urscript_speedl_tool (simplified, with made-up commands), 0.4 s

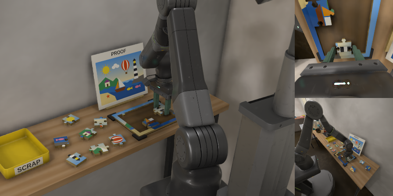R 98 800 1332, 0 100 0, -64 0 77, 55. Base. Camera 822, 2 49 87, 100 -5 0

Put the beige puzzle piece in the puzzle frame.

speedl(in_tool([-0.020, -0.008, -0.047, 0.01, 0.00, -0.02]), a=5)
rq_move(106)
set_base([0.000, 0.000, 0.000])
